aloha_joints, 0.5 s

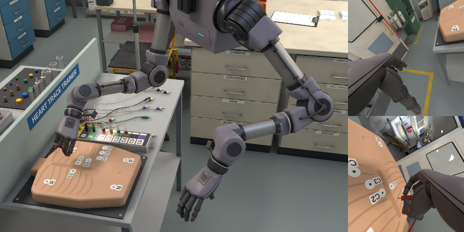R joints 11 -6 87 34 -60 -82, 569 -123 106, 46 2 -89, 37 91 21, 0, tips 12 35 109, 22 55 112, 5 46 62, -12 43 56, -28 40 50. L joints -34 37 124 15 -50 26, 329 383 140, 0 0 -100, -100 0 0, 96, tips 15 12 123, 26 -105 124, 5 -106 125, -16 -106 122, -40 -102 103. Torso joints 616. Base. Camera 852 1061 1044, -45 -69 -56, -83 55 -1
[-0.600, 0.654, 2.166, 0.258, -0.873, 0.461, 1.00, 0.015, 0.012, 0.123, 0.026, -0.105, 0.124, 0.005, -0.106, 0.125, -0.016, -0.106, 0.122, -0.040, -0.102, 0.103, 0.200, -0.110, 1.514, 0.590, -1.048, -1.428, 0.00, 0.012, 0.035, 0.109, 0.022, 0.055, 0.112, 0.005, 0.046, 0.062, -0.012, 0.043, 0.056, -0.028, 0.040, 0.050, 0.616, 0.000, 0.000, 0.000]

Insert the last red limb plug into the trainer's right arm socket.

[-0.600, 0.650, 2.167, 0.255, -0.874, 0.459, 1.00, 0.015, 0.012, 0.123, 0.026, -0.105, 0.124, 0.005, -0.106, 0.125, -0.016, -0.106, 0.122, -0.040, -0.102, 0.103, -0.014, 0.067, 1.800, 0.703, -1.242, -1.004, 0.00, 0.019, 0.058, 0.095, 0.020, 0.032, 0.093, 0.005, 0.046, 0.062, -0.012, 0.043, 0.056, -0.028, 0.040, 0.051, 0.616, 0.000, 0.000, 0.000]
